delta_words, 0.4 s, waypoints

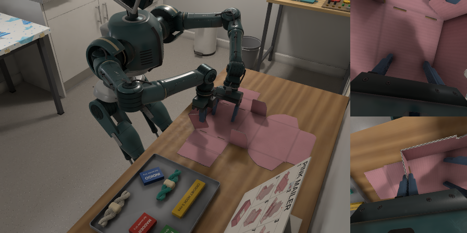R 110 808 991, -1 100 0, 52 0 85, 3. L 210 864 1079, -19 93 -32, -86 0 52, 81. Base. Camera 1682, 0 63 78, 100 0 0

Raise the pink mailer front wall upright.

R left 23 up 9 away 16 tipnear 3 tipright 4 open 27 L left 2 down 10 away 1 tipaway 0 open 1 B500500500
